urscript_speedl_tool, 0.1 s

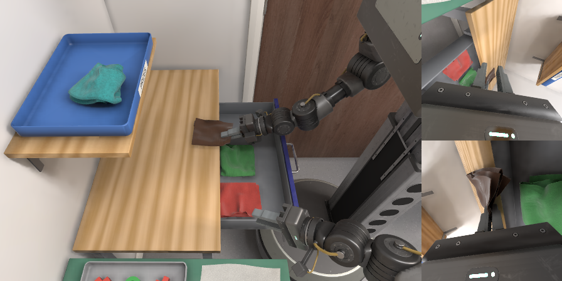R 32 785 631, -93 38 2, 38 93 -1, 4. L 108 680 279, -76 47 46, -40 -88 25, 22. Base. Camera 1557, -2 79 61, 100 2 0

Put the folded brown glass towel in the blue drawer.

speedl(in_tool([0.000, 0.000, 0.000, 0.00, 0.00, 0.00]), a=5) # right
rq_move(255) # right
speedl(in_tool([0.000, 0.000, 0.000, 0.00, 0.00, 0.00]), a=5) # left
rq_move(203) # left
set_base([0.000, 0.000, 0.00])
